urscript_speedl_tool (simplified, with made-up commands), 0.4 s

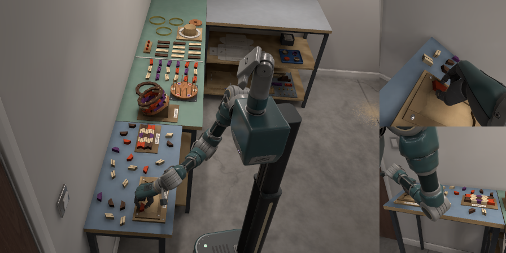R -137 1393 1003, -11 99 2, -99 -11 5, 6, tips 15 32 124, 15 61 125, 7 45 63, -10 43 56, -22 42 51. Base. Camera 1433, 4 67 74, 100 -5 0

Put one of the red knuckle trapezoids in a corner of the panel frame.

speedl(in_tool([0.003, 0.000, 0.008, 0.00, -0.02, 0.02]), a=5)
rq_move(255)
set_thumb([0.000, -0.021, 0.006])
set_index([-0.004, 0.017, 0.008])
set_middle([0.000, 0.000, 0.000])
set_ring([0.000, 0.000, 0.000])
set_little([0.000, 0.000, 0.000])
set_base([0.000, 0.000, 0.000])
